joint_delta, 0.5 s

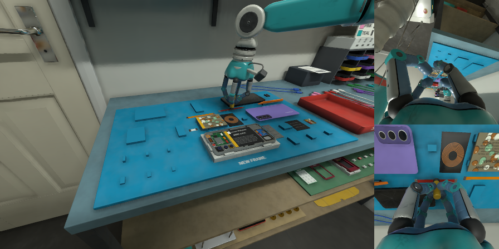R joints 52 65 -57 90 80 -80 -1, 483 -382 48, 1 3 -100, 82 57 2, 7, tips 0 -10 122, 10 0 122, 0 11 123, -10 0 122. L joints 66 59 -61 124 -86 70 125, 356 123 159, -7 -41 -91, 63 68 -36, 6, tips 0 0 123, 19 0 91, 0 -19 91, -19 0 91. Torso joints 430. Base. Head -27 35. Camera 155 -40 259, 73 -37 -57, -45 -89 0

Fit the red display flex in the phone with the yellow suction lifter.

R508506506507507488503493t501523483i467498471m502470477r530498477 Lt500500501i500500500m500500501r500500500 B500500500 E500500
